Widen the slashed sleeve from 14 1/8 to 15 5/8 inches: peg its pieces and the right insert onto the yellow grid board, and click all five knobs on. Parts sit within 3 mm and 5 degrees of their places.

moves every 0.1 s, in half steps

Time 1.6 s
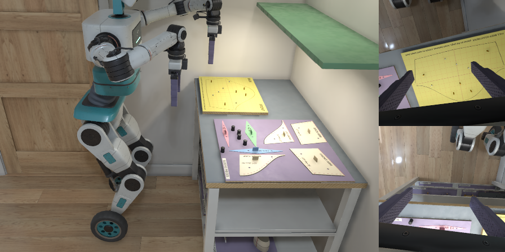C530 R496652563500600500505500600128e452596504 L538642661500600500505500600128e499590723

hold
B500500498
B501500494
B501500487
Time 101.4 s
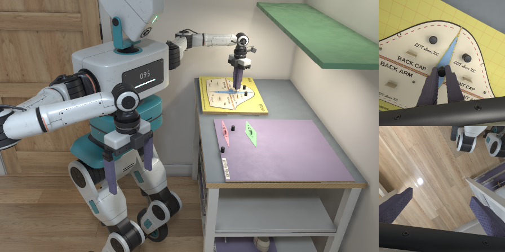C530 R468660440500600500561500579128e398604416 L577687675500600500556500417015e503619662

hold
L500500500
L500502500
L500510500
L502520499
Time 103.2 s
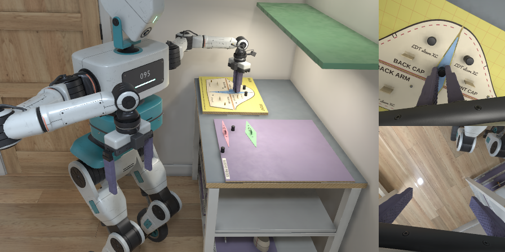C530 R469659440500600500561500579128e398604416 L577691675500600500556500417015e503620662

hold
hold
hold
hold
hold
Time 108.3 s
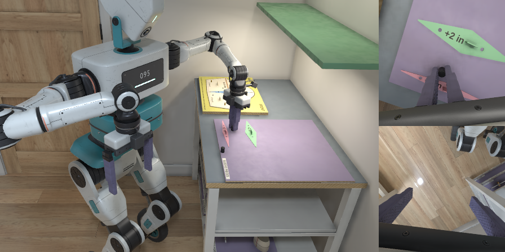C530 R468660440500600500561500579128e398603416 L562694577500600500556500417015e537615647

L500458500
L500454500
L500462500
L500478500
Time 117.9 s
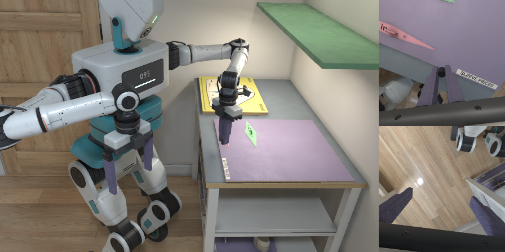C530 R468660440500600500561500579128e398604416 L547684533500600500556500417015e563612606

L512480539
L519478568
L526484587
L528490597
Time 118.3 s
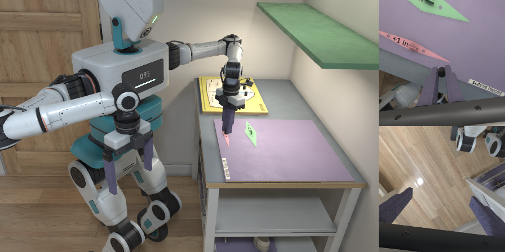C530 R468660440500600500561500579128e398604416 L551680549500600499556499417015e557612622

L525494601
L524498602
L522500603
L520500604
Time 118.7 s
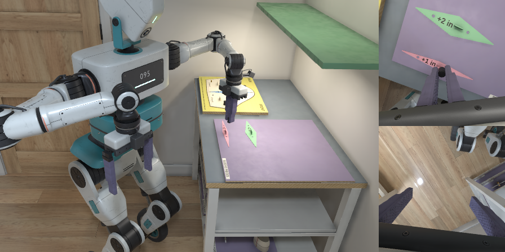C530 R468660440500600500561500579128e398604416 L556679572500600499556499417015e541614643

L518500604
L515500603e409516559
L513500604e409520550
L511500605e413520538
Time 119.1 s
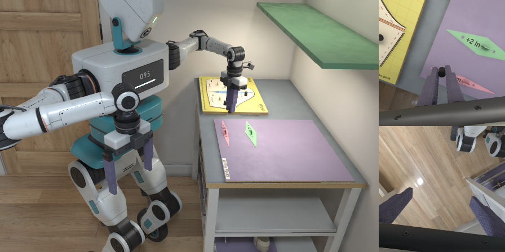C530 R469659440500600500561500579128e398604416 L559679595500600499556499417015e521617657

L510500606
L507500605
L504500605
L501500604e434506511
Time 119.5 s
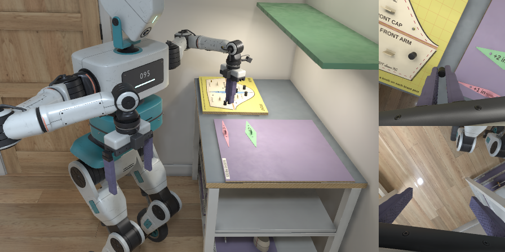C530 R468660440500600500561500579128e398604416 L560679618500600499556500417015e502619663

L500500605e441506507
L497500604e446504504
L497500604e448502503
L494500604e456502501
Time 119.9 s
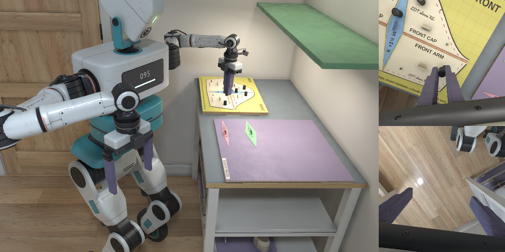C530 R468659440500600500561500579128e398604416 L560679641500600499556499417015e490620664

L490502604e462504499
L488500605
L485500604
L483500604
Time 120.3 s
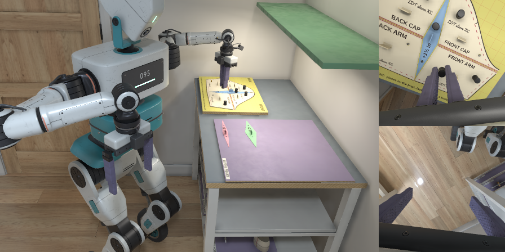C530 R468660440500600500561500579128e398603416 L556679664500600499556500417015e483620663

L483500604e486496499
L480500603e490502499
L477500602e497500499
L476504600e503494501
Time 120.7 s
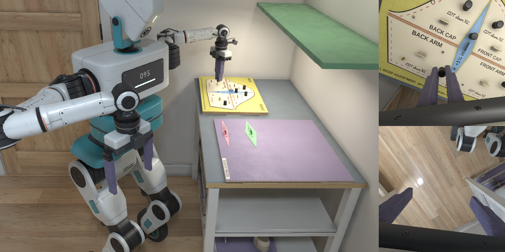C530 R468659440500600500561500579128e398603416 L552679687500600499556499417015e481620663

L475510599e510496501
L473516595
L475524587
L481530562
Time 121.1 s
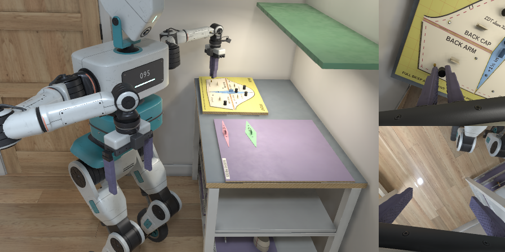C530 R468660440500600500561500579128e398603416 L545684707500600499556499417015e484619664

L492528533
L498516513
L499506503
hold
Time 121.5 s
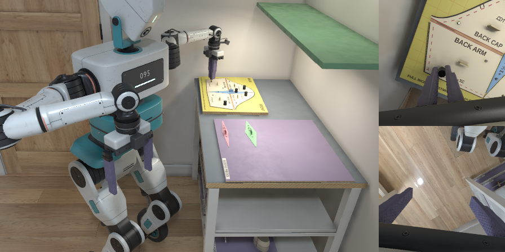C530 R468660440500600500561500579128e398603416 L545687710500600500556500417015e485620664

hold
L502510499
L502520499
L500526500
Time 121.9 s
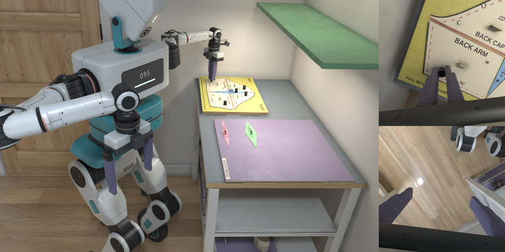C530 R468660440500600500561500579128e398603416 L545689710500600500556500417015e485621664

L500524500
L500524500
L500530500
Le498522497
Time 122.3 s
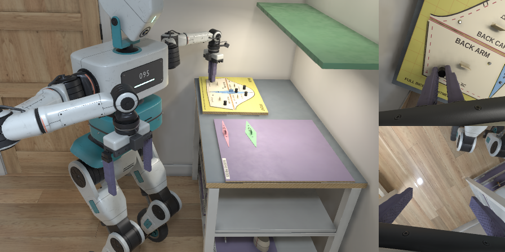C530 R468660439500600501561499579128e398603416 L545691710500600501556501417015e486622663

L500526500
L500512500
L500500500
L500496500
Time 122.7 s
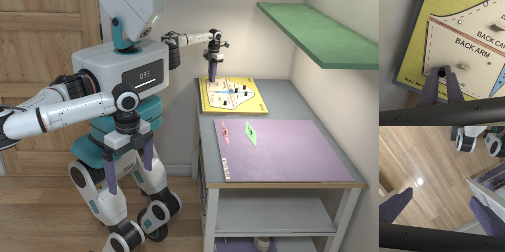C530 R468660440500600500561500579128e398604416 L545691710500600500556500417015e485623663

hold
hold
L500496500500500500518
hold
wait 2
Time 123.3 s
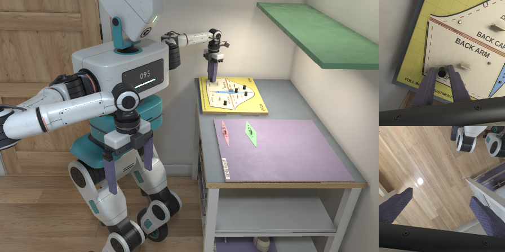C530 R468659440500600500561500579128e398603416 L545691710500600500556500417033e485623663

L499496498
L499482498
L500464500500500500513
L500446500
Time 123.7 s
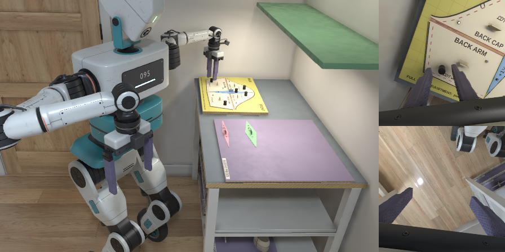C530 R468660440500600500561500579128e398604416 L545687710500600500556500417046e485620664

L497432499500500500514
L493420500
L487416501
L473428502e488476500
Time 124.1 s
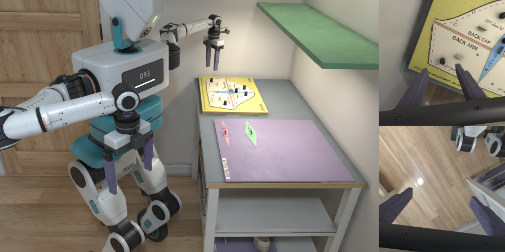C530 R468660440500600500561500579128e398604416 L543670710500600501556500417060e484612664

L462446502e476482498
L462472502e470490497
L469492502
L482500501
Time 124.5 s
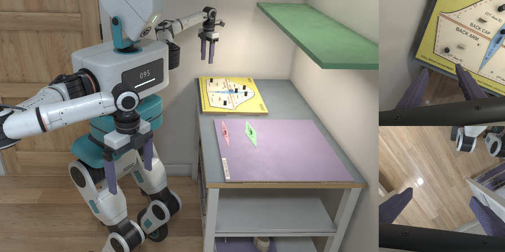C530 R468660440500600500561500579128e398603416 L536662710500600501556500417060e478610663

hold
hold
hold
hold
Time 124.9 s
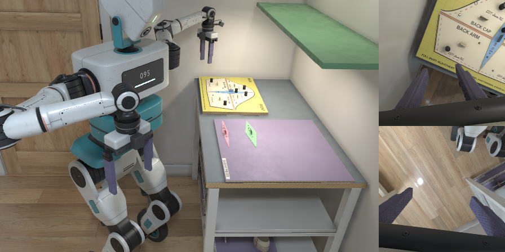C530 R468660440500600500561500579128e398603416 L535662710500600500556500417060e478610663

hold
hold
hold
hold
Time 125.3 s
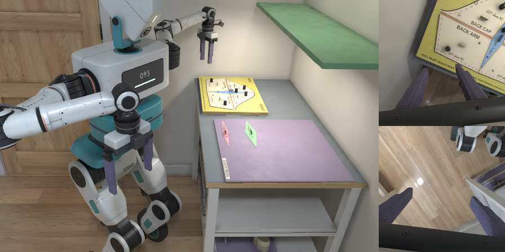C530 R468660440500600500561500579128e398603416 L535662710500600500556500417060e478610663

done
